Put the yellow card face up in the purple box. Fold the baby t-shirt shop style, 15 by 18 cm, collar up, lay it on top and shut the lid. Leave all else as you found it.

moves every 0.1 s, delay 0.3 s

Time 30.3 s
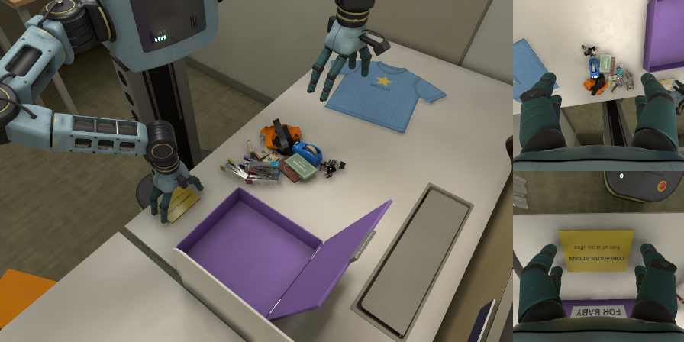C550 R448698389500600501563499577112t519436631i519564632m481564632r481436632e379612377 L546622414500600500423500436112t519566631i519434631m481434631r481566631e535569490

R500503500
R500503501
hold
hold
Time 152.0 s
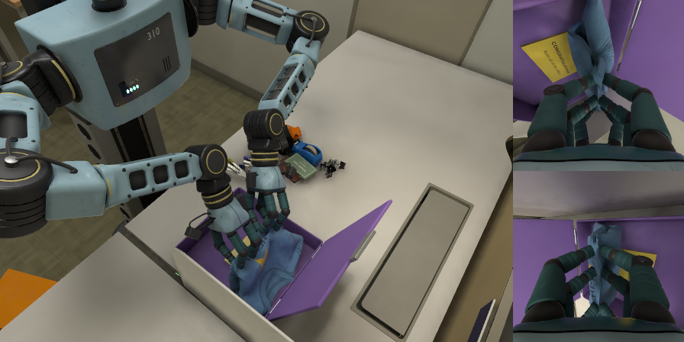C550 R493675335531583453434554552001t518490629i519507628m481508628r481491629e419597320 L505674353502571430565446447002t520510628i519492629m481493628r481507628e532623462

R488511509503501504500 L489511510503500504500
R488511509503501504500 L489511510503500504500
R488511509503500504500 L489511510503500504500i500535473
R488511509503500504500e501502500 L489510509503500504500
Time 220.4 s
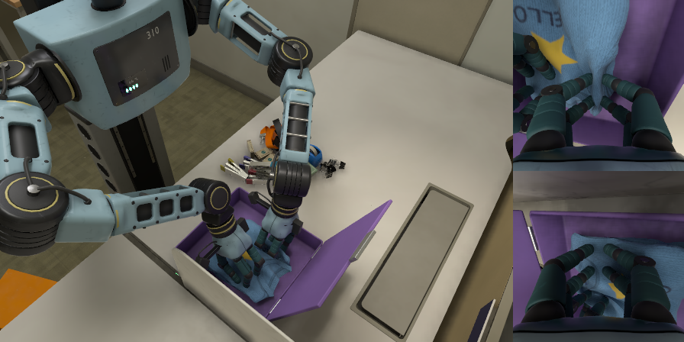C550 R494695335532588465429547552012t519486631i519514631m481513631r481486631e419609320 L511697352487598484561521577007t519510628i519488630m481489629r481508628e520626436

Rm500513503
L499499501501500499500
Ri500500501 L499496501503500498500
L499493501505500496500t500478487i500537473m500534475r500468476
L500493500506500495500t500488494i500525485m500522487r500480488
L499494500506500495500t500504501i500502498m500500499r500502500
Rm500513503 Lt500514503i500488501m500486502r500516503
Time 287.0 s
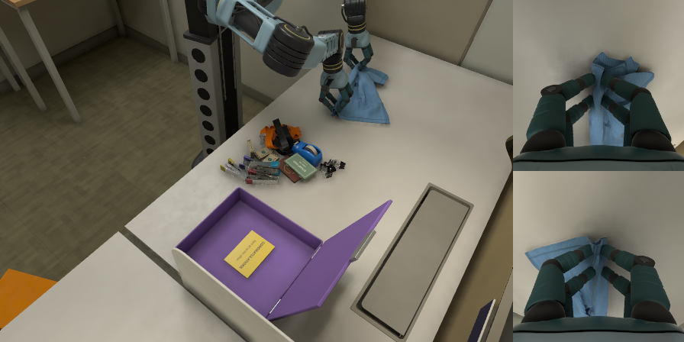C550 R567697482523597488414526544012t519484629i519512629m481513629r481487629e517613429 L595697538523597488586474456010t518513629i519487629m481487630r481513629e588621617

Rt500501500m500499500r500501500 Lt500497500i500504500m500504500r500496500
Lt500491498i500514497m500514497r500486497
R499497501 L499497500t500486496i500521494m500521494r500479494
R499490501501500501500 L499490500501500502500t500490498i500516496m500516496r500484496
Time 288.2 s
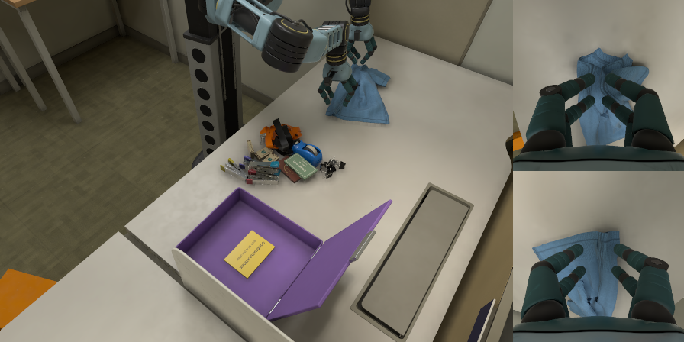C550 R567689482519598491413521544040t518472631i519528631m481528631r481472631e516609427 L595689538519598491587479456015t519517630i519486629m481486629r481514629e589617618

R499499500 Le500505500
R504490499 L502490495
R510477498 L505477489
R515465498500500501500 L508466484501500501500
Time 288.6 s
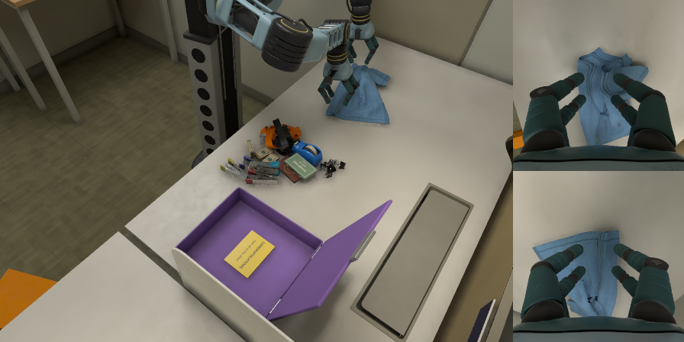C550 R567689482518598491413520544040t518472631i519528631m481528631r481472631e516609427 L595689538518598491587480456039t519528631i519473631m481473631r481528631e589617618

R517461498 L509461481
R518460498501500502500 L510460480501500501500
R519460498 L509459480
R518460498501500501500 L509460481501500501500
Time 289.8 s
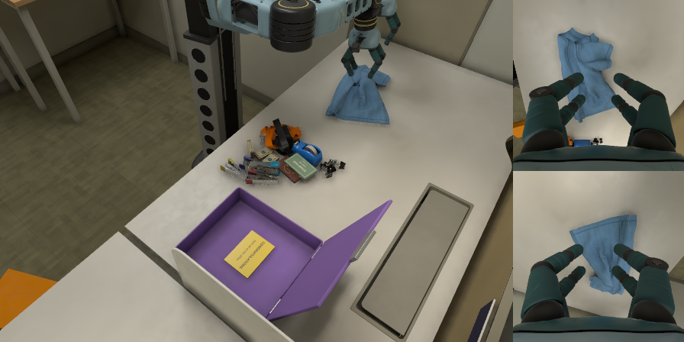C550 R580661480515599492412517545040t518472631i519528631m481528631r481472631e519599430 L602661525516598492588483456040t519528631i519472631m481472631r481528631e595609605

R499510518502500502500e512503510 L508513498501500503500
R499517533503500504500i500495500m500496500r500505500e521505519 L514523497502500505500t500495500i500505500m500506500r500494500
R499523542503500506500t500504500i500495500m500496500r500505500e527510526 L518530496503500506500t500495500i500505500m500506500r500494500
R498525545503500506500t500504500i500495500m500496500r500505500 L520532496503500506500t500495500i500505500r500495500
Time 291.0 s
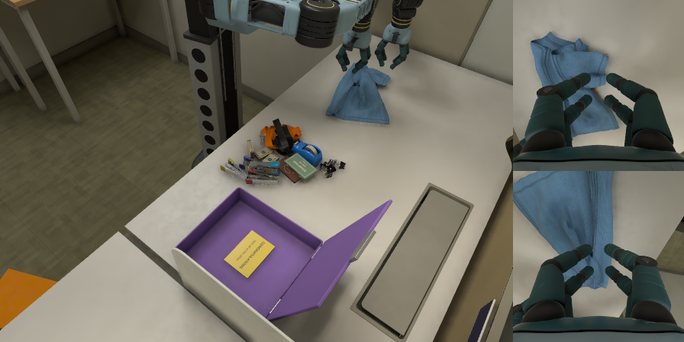C550 R579678510501600500411501545014t518484631i519515631m481517631r481485631e534607448 L616683521500600500589500455020t519518631i519482631m481483631r481517631e596617596

R500529504t500504500i500495500m500496500r500505500 L500521499
R500525504t500504500i500495500m500496500r500505500 L500519500
R500517502t500504500i500495500m500501500r500504500 L499512500
Rt500504500i500497500
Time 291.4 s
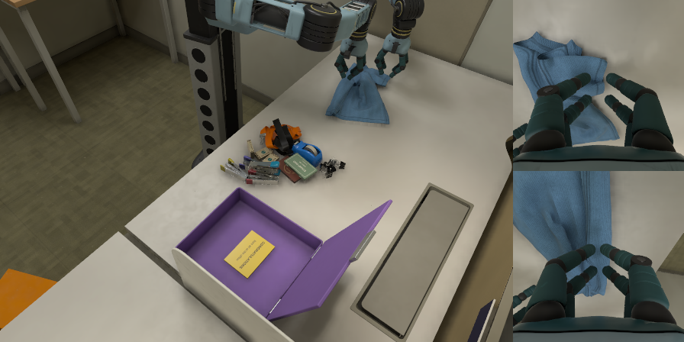C550 R580688513500600500411500545004t518489631i519509631m481513631r481491631e537613452 L617691521499600500589501455020t519518631i519482631m481482631r481518631e596620593

Rt500504498i500493497m500494498r500506497
Rt500504498m500492498
Ri500494497m500494498r500504498
Rt500503499m500495499
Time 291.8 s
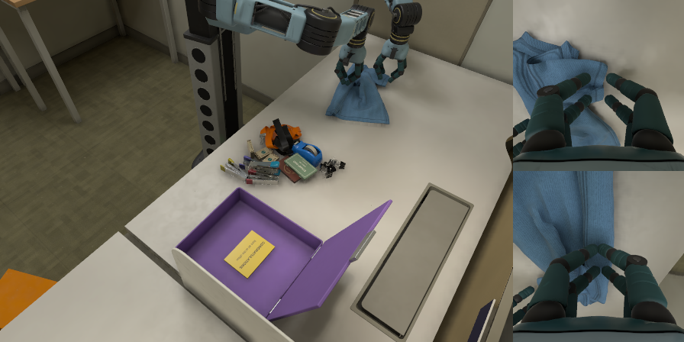C550 R580694514500600500411500545000t518493631i519506632m481512631r481495631e537616454 L617695521500600500589500455020t519518631i519482631m481482631r481518631e595622592

Ri500495498m500496499
hold
Rt500502499 L499499499
R499499499
hold
Ri500496498
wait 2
Rr500503499
R498502500
R498504500
R499506500
R499506500t500502499
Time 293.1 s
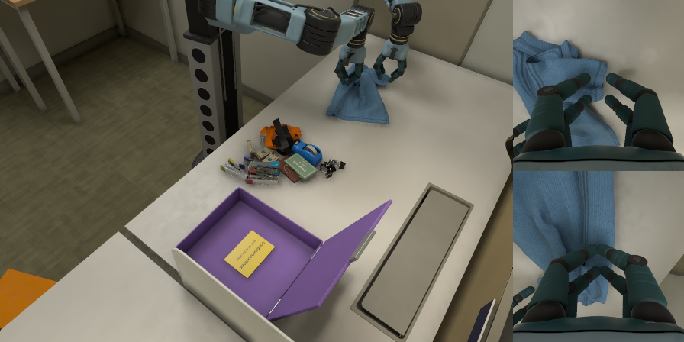C550 R580694514501600500411500545000t518493631i519505631m481509631r481496630e537616454 L617695521500600500589500455020t519518631i519482631m481482631r481518631e595622592

R499506500
R499507500t500503498i500494497m500495498r500506497
R499507500t500515492i500478486m500478488r500522487
R499507500t500524484i500465472m500465474r500534472
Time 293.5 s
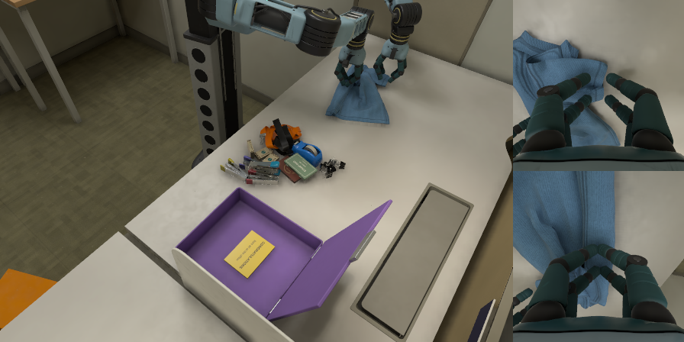C550 R580695514501600500411500545000t518493631i519505631m481509631r481496631e537617455 L617695521500600500589500455020t519518631i519482631m481482631r481518631e595622592

R499506500t500527482i500462467m500461469r500537467
R499506500i500462467m500462469r500537467
R499506500
R498505499
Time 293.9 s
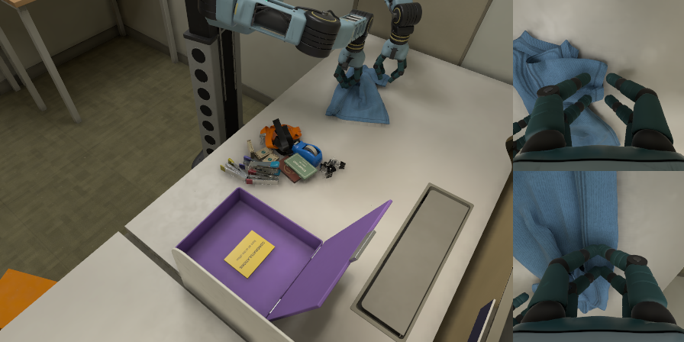C550 R580698514500600500411500545000t518494629i519504630m481508630r481498630e537619455 L617695521500600500589500455020t519518631i519482631m481482631r481518631e595622592

hold
R499503499
hold
hold
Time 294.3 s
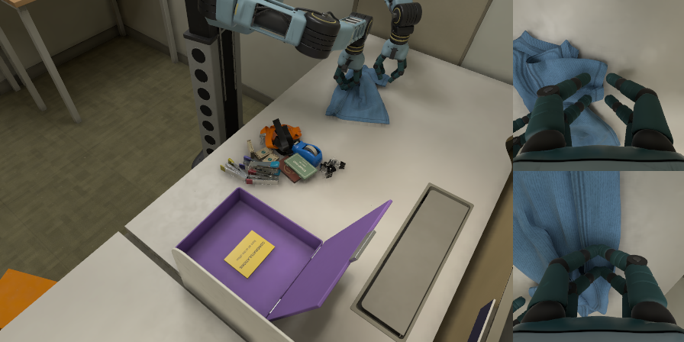C550 R580700514501600500411500545000t518495629i519504630m481507630r481498629e537620456 L617695521500600500589500455020t519518631i519482631m481482631r481518631e595622592

hold
L499501499
L499503499
L499504500
L499505500
L499505500
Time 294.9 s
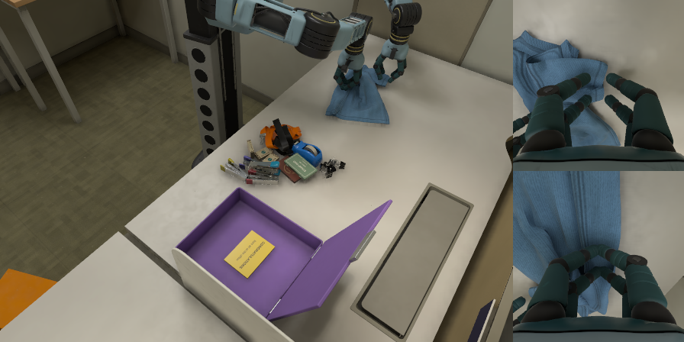C550 R580700514501600500411500545000t518495629i519504630m481507630r481498629e537620456 L617695521500600500589500455020t519518631i519482631m481482631r481518631e595622592

L499505500
L499505500
L500506500
L500506500
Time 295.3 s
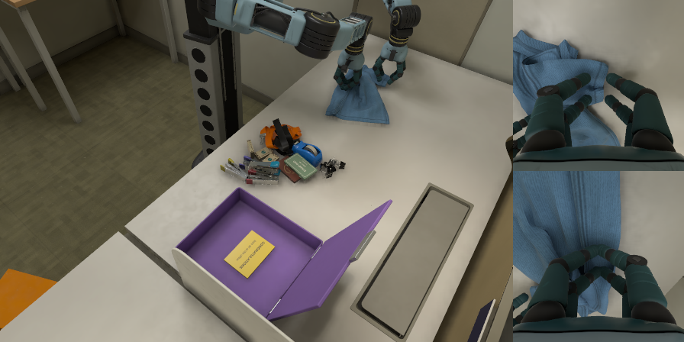C550 R580700514501600500411500545000t518495629i519504630m481507630r481498629e537620456 L617697521500600500589500455020t519518631i519482631m481482631r481518631e595623592

L499506500
L499506500
L499506500
hold
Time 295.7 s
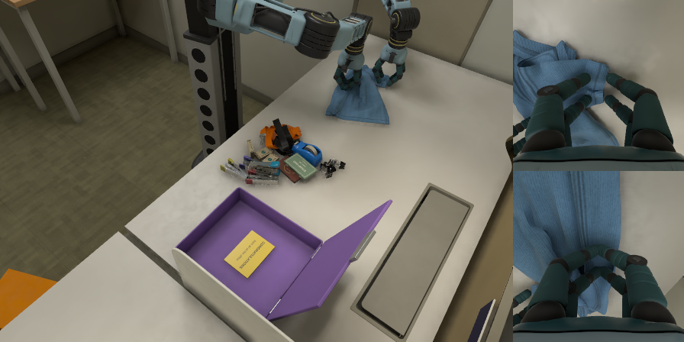C550 R580700514501600500411500545000t518495629i519504630m481507630r481498629e537620456 L617699521500600500589500455020t519518631i519482631m481482631r481518631e595624591

R499500500 L499499500
hold
Li500499501m500499501
hold
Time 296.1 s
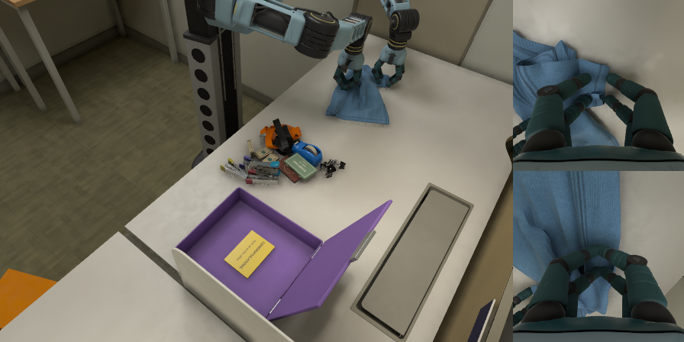C550 R580700514501600500411501545000t518495629i519504630m481507630r481498629e537620456 L617700521500600500589500455019t519518631i519483630m481483631r481518631e595625591

L499500500
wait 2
Lm500499500
hold
L499501500
Lt500497499i500505499m500505499r500494498
Lt500488495i500519492m500519492r500481492
Lt500480491i500530484m500531484r500469484
Lt500481491i500528484m500528484r500472484
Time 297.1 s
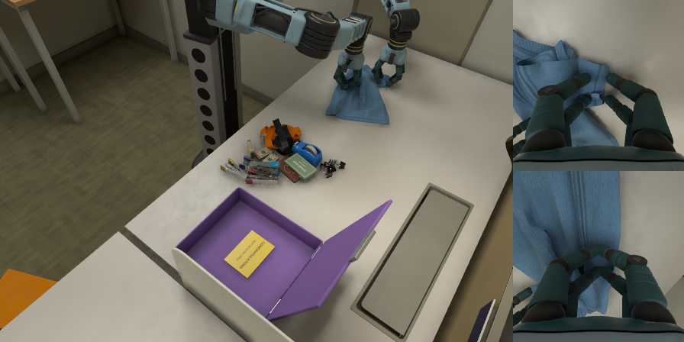C550 R580700514501600500411500545000t518495629i519504630m481507630r481498629e537620456 L617700521500600500589500455020t519518631i519482631m481482631r481518631e595624591

L499500499t500489495i500517491m500518490r500482490
L499501500t500494498i500510496m500512495r500488495
Lt500497500i500505499m500507498r500493498
L499501500t500499500i500502500m500504499r500496499
L499502500t500500501i500500501m500502500r500498500
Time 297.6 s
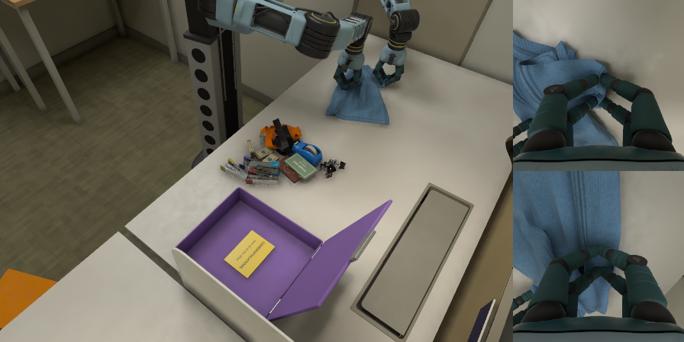C550 R580700514501600500411500545000t518495629i519504630m481507630r481498629e537620456 L617700521500600500589500455000t519509628i519494627m481492628r481507628e595625591

Li500499501m500500501r500500501
L499501500t500501501i500497502m500499501r500501501
hold
Lt500498500i500500501m500501500r500497499
Lt500498500
Lt500493497i500508496m500509496r500489495
L499501500t500485493i500520489m500521489r500478488
Lt500477487i500531478m500532478r500467477
Lt500475484i500534474m500535473r500464472
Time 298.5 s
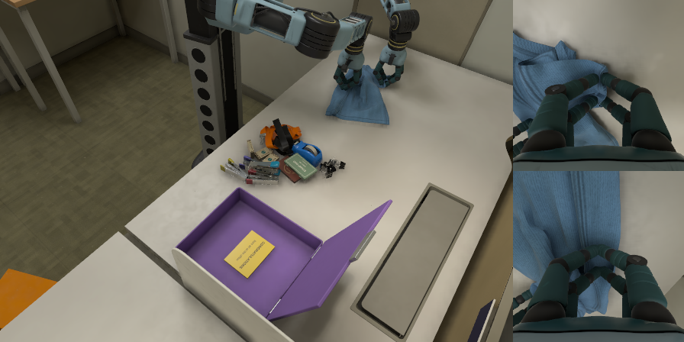C550 R580700514501600500411500545000t518495629i519504630m481507630r481498629e537620456 L617701521500600500589500455001t519510630i519493629m481492629r481508629e595625591

Lt500475484i500534473r500464471
Lm500535473
L499501500m500535472
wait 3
L501495499499500498500
L502490499498500496500
L503485498497500494500
L505484498497501494500
L510486494499501497500i500534473
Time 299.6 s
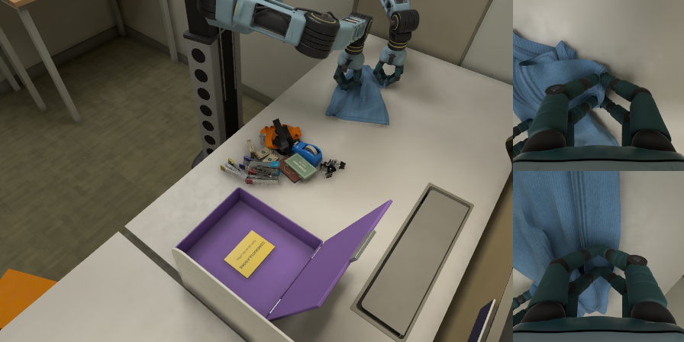C550 R580700514501600500411500545000t518495629i519504630m481507630r481498629e537620456 L617700521500600500589500455000t519509629i519494628m481493629r481506629e595625591

L516489491501500501500
L520491488503500505500
L520492488503500506500
L514494491
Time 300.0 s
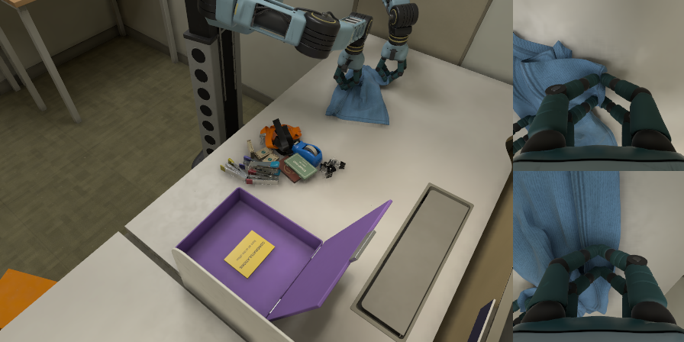C550 R580700514501600500411500545000t518495629i519504630m481507630r481498629e537620456 L619696520506600497589493455000t519509629i519494628m481493629r481506629e595623593

hold
hold
hold
hold
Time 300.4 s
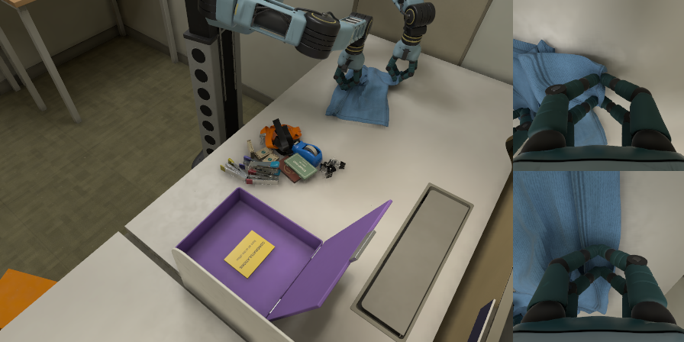C550 R580700514501600500411500545000t518495629i519504630m481507630r481498629e537620456 L626693516500600500589500455000t519509629i519494628m481493629r481506629e596622585

L500500499
L502500498
L504500497
L505500497
L505500497
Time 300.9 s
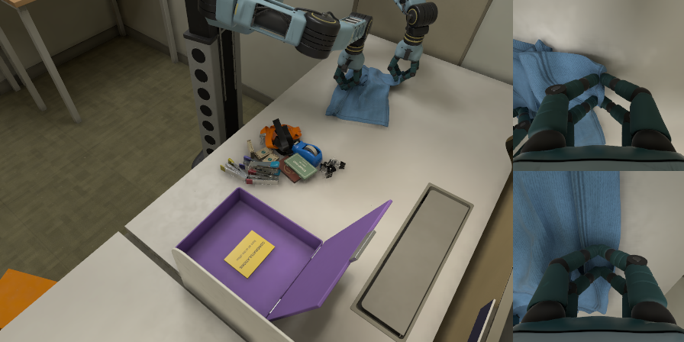C550 R580700514501600500411500545000t518495629i519504630m481507630r481498629e537620456 L626693516500600500589500454000t519509629i519494628m481493629r481506629e596622584

L505500497
L505500496
L505500496
L505500496
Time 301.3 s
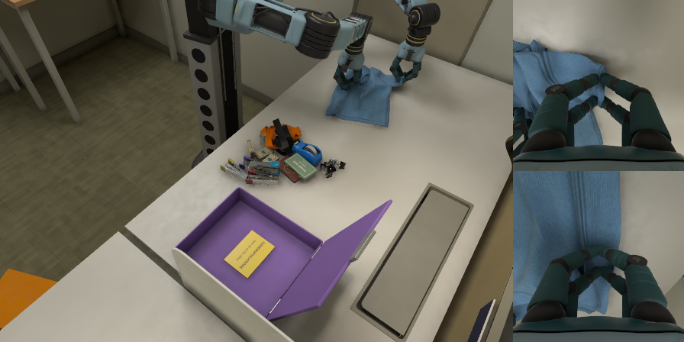C550 R580700514501600500411500545000t518495629i519504630m481507630r481498629e537620456 L628693515500600500589500454000t519509629i519494628m481493629r481506629e595622582

L505500497
L505500497
L505500497
L505500496
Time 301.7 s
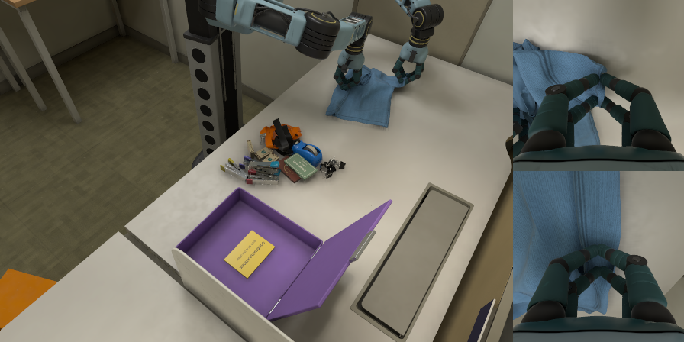C550 R580700514501600500411500545000t518495629i519504630m481507630r481498629e537620456 L630693513500600500589500454000t519509629i519494628m481493629r481506629e595622580

L505500496
L506500496
L506500496
L506500497
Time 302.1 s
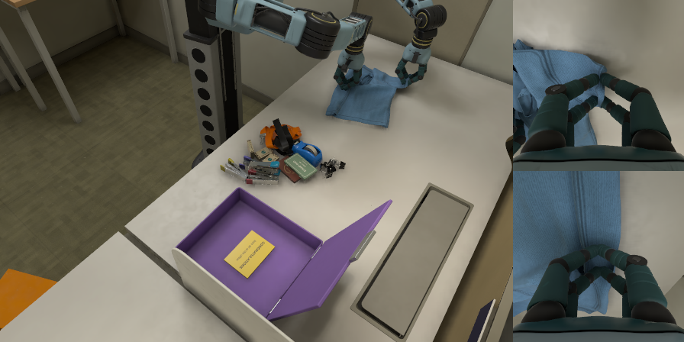C550 R580700514501600500411500545000t518495629i519504630m481507630r481498629e537620456 L632694512500600500589500454000t519509629i519494628m481493629r481506629e595622577

L505500497
L505500497
L505500497
L505500497
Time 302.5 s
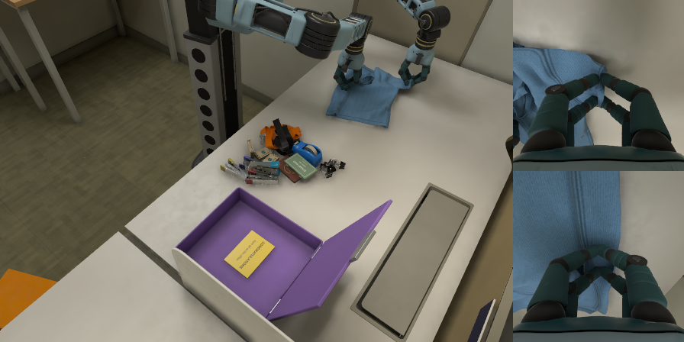C550 R580700514501600500411500545000t518495629i519504630m481507630r481498629e537620456 L635694511500600500589500454000t519509629i519494628m481493629r481506629e594623574

L505500496
L505500496
L505500496
L505500497
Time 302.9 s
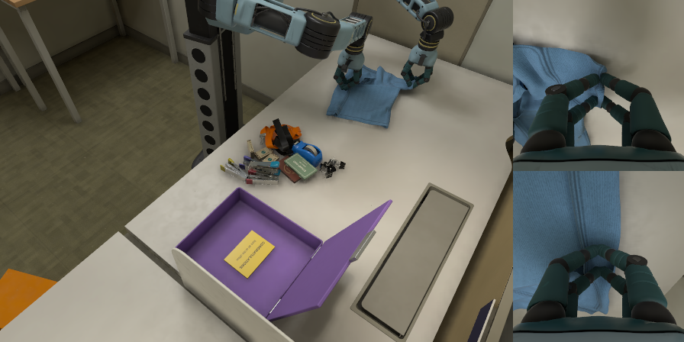C550 R580700514501600500411500545000t518495629i519504630m481507630r481498629e537620456 L637694510500600500589500454000t519509629i519494628m481493629r481506629e594623571

L505500497
L506500497
L506500497
L505500496
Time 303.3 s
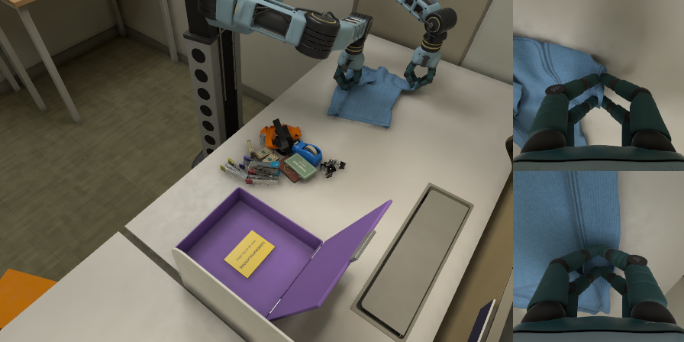C550 R580700514501600500411500545000t518495629i519504630m481507630r481498629e537620456 L639695509500600500589500454000t519509629i519494628m481493629r481506629e593623568

L505499496
R499500500 L506499497
L505499497
L504500497
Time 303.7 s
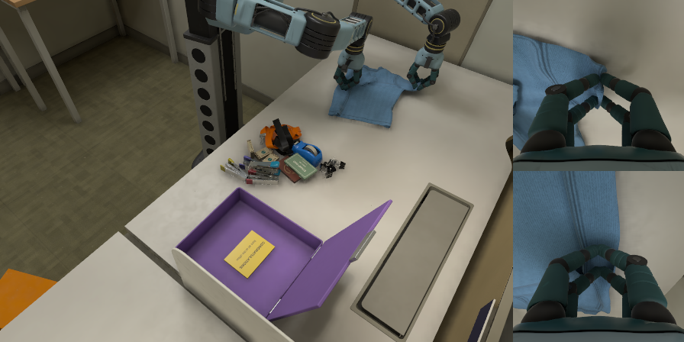C550 R580700514501600500411501545000t518495629i519504630m481507630r481498629e537620456 L641695507500600500589500454000t519509629i519494628m481493629r481506629e591623563

L503500498
Le484499472
hold
hold
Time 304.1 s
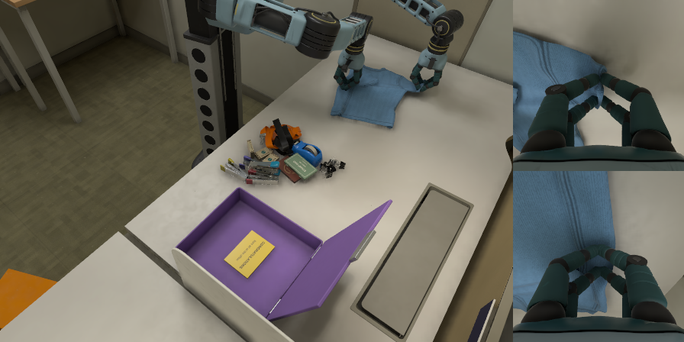C550 R580700514501600500411500545000t518495629i519504630m481507630r481498629e537619456 L644695506500600500589500454000t519509629i519494628m481493629r481506629e588623556

hold
hold
hold
hold
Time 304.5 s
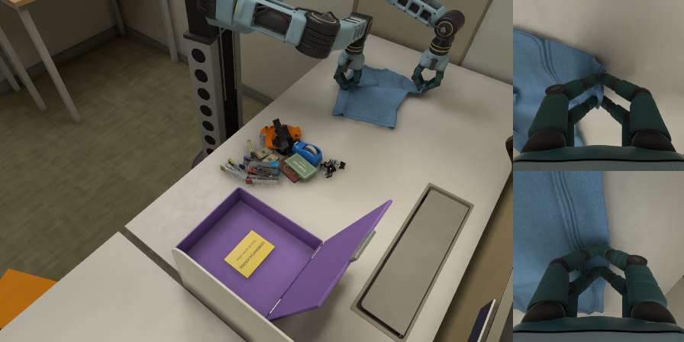C550 R580700514501600500411500545000t518495629i519504630m481507630r481498629e537619456 L645695505500600500589500454000t519509629i519494628m481493629r481506629e584623550

R498492499t500524485i500464471m500465473r500534472 L499498501499500498500e511503517
R498484499t500511494i500480487m500479487r500518487 L498498502498500496500e520502535
R498477500t500493500i500505498m500502498r500493499 L497499503498500495500
R499474499t500486502i500516501m500512501r500482501 L495500503497499495500
R501472493t500487502r500484502 L495500502497499495500
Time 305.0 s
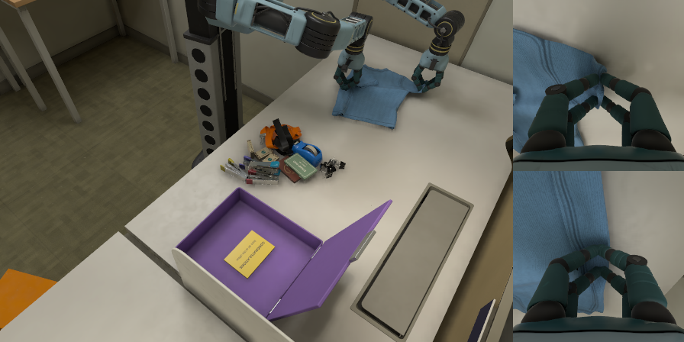C550 R580699514501600500411500545000t518495629i519504630m481507630r481498629e537619456 L645695505501600500589499454000t519509629i519494628m481493629r481506629e585623551

R503469486499500499500m500510502 L496499501497500495500
R505467482499500498500 L497499500497500495500
R506466480499500498500 L498499501497500496500
R506466480499500498500 L497500501497500496500
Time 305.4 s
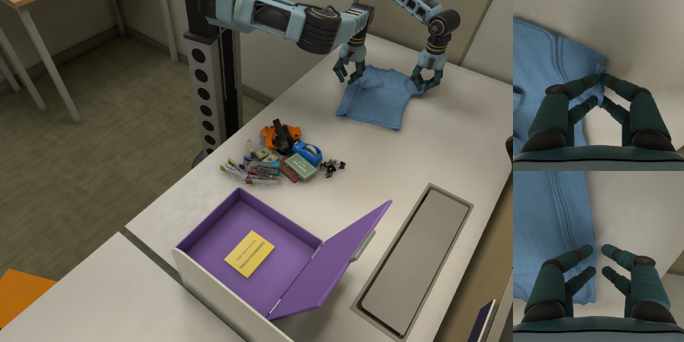C550 R580691513501600500411501545015t518483631i519515630m481515630r481485630e537615453 L645695506507600497589493455000t519509629i519494628m481493629r481506629e591623564

R507468479498500498500 L498500501498500497500
R512475472498500498500 L498500501498500497500
R517484464 L498500500498500497500
R520491458499500499500 L498501500498500497500
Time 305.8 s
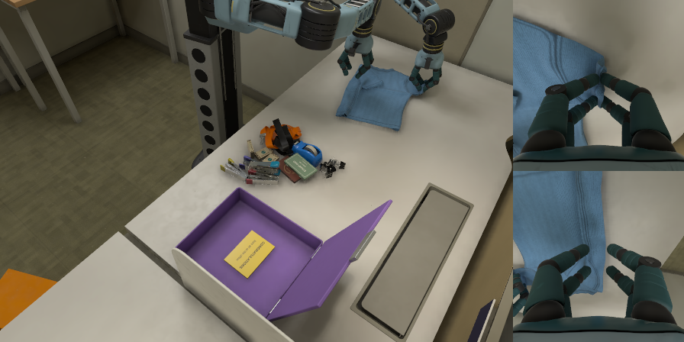C550 R582680507503600499411503545023t518480631i519520631m481520631r481481631e535609448 L644695506512599494588486455000t519509629i519494628m481493629r481506629e593623570

R521494456 L498501500499500497500
R522494456499500498500 L498501501499500497500
R522494456 L498500501499500497500
R522494456 L498500501498500497500
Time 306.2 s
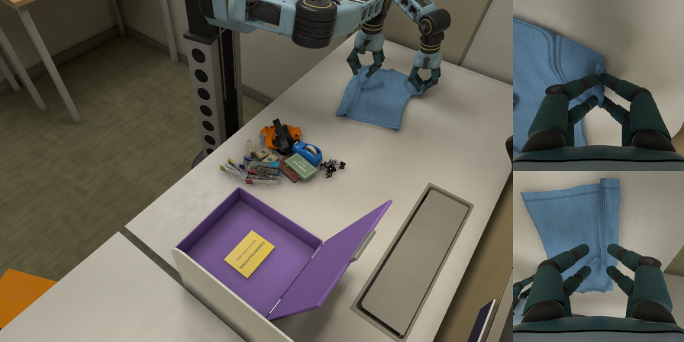C550 R588673496505600498411505545023t518480631i519520631m481520631r481481631e532605443 L644696506516598492588482456000t519509629i519494628m481493629r481506629e594623573

R522494456 L498500501498500497500
R522494456499500498500 L498500501498500497500
R521494458 L498500501499500497500
R514496471
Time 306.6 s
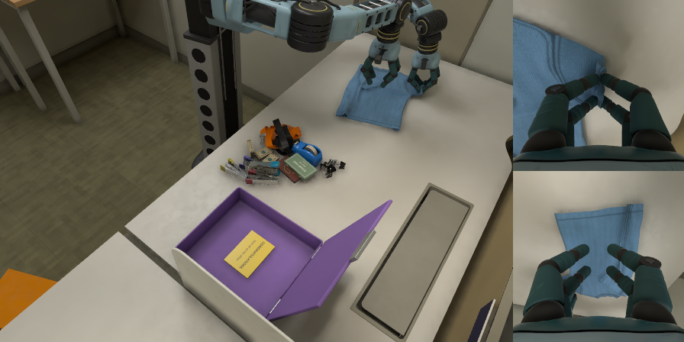C550 R596671480506600497411507545024t518480631i519520631m481520631r481481631e529605440 L644696506519598490587478456000t519509629i519494628m481493629r481506629e594624575

R506497485
hold
hold
hold
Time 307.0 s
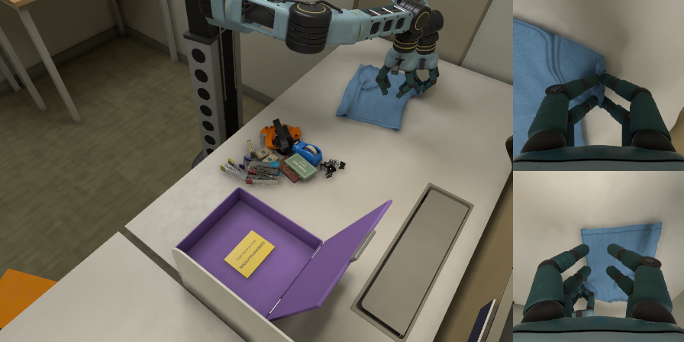C550 R603669466507600497411508545024t518480631i519520631m481520631r481481631e528605439 L644696506522597489587475457000t519509629i519494628m481493629r481506629e594624577

hold
R499500500
hold
R499500501
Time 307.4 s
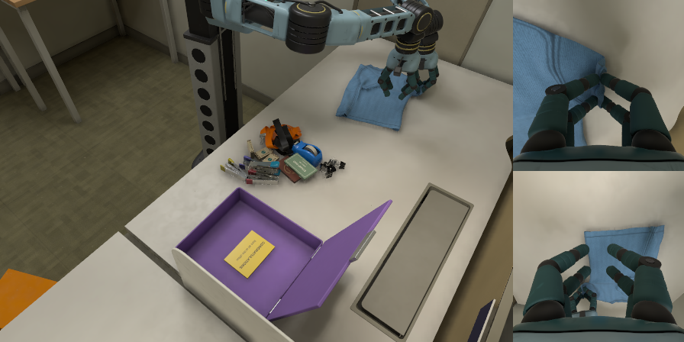C550 R603669465508600496411509545024t518480631i519520631m481520631r481481631e528605439 L644696506522597489586475456000t519509629i519494628m481493629r481506629e594624577

hold
R499500501
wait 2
R506511501t500503499i500496499m500495499r500505499
R513522502501500501500t500512496i500482493m500482493r500519493
R518531503501500502500t500505499i500492498m500492498r500508498
R519533503t500513495i500481492m500481492r500519491
R519533503500500501500t500495502i500508503m500508503r500491503
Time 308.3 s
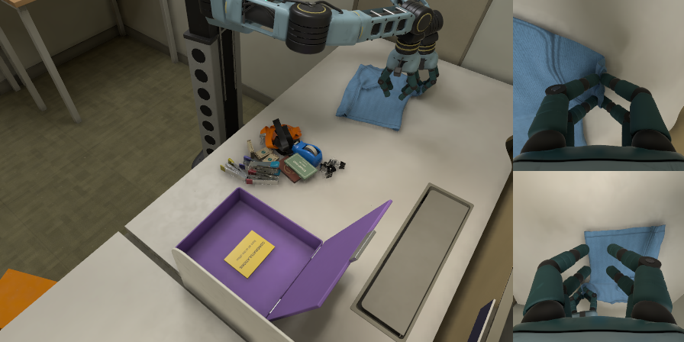C550 R604670465508600496411509545023t518481631i519519631m481519631r481481631e529606439 L644696506522597489586475456000t519509629i519494628m481493629r481506629e594624577

R517532503500500501500i500510504m500510504
R512528503501500501500
R507524502501500501500
R503520501501500502500r500498501
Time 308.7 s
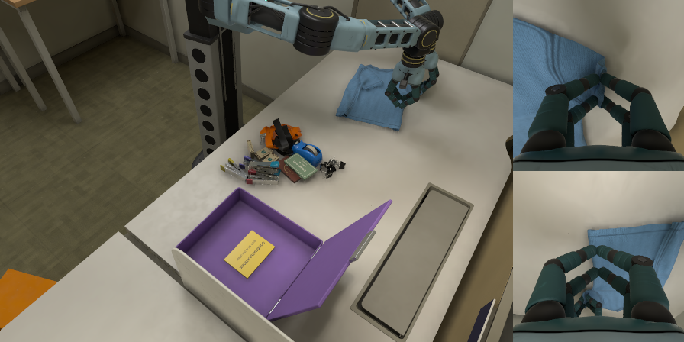C550 R611681466505600498411506545000t518491628i519505626m481507627r481493627e534612448 L644697506522597489586475456000t519509629i519494628m481493629r481506629e594624577

R500519500
R500518500501500502500
R500517500501500502500
R499512501e504511528
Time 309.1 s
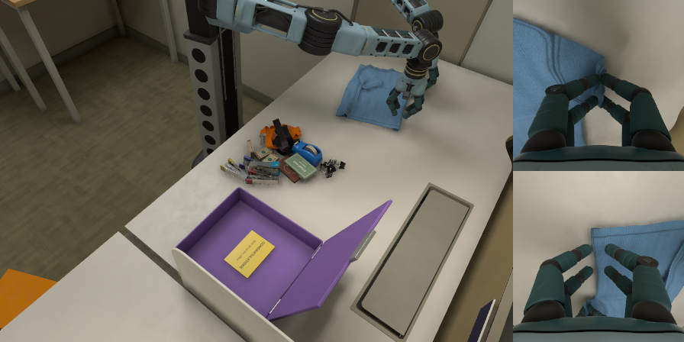C550 R614690467503600499411503545017t518483631i519516631m481516631r481483631e538618458 L644696506522597489586475456000t519509629i519494628m481493629r481506629e594624577

hold
hold
L499499500500500499500
hold
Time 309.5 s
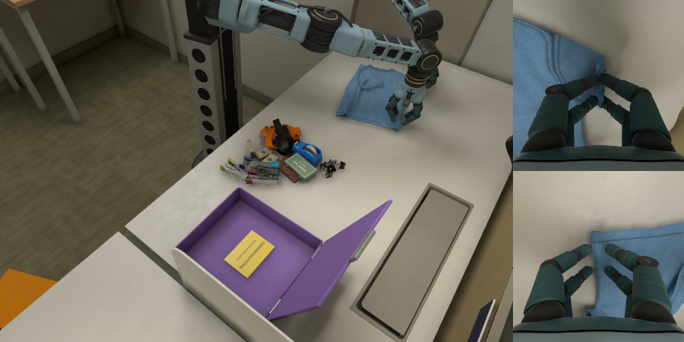C550 R615696467500600501411500545018t518483631i519517631m481517631r481483631e540622468 L644697506522597489586475456000t519509629i519494628m481493629r481506629e594624577

hold
hold
R497500500
R496502500
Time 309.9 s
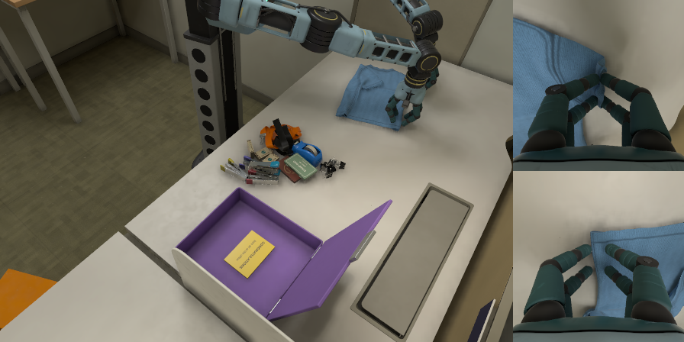C550 R615697467500600500411500545018t518483631i519517631m481517631r481483631e540623469 L644696506523597489586474456000t519509629i519494628m481493629r481506629e594624577

R496504500
R496505500
R496505500
R496505500e501505515
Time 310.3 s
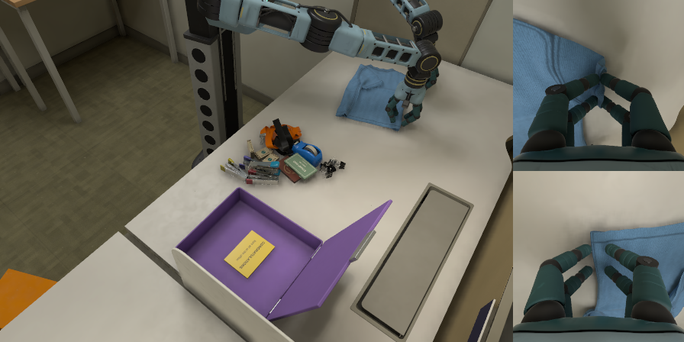C550 R615697467500600500411500545018t518483631i519517631m481517631r481483631e540623469 L644697506523597489586474456000t519509629i519494628m481493629r481506629e594624577

R496504501
R496504501
R496503500
R497499500
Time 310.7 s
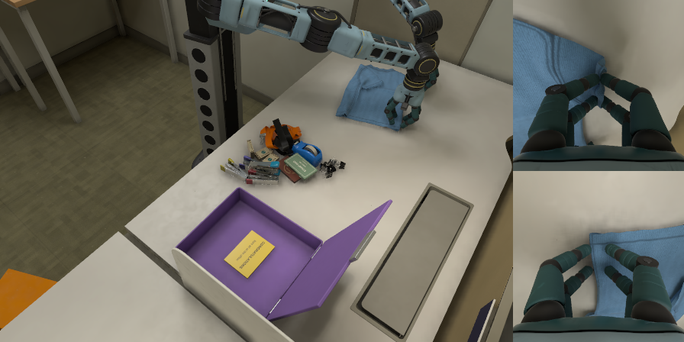C550 R615699467500600500411500545018t518483631i519517631m481517631r481483631e541624472 L644697506523597489586474456000t519509629i519494628m481493629r481506629e594624577

Re498500492
Ri500502501m500502501
hold
hold
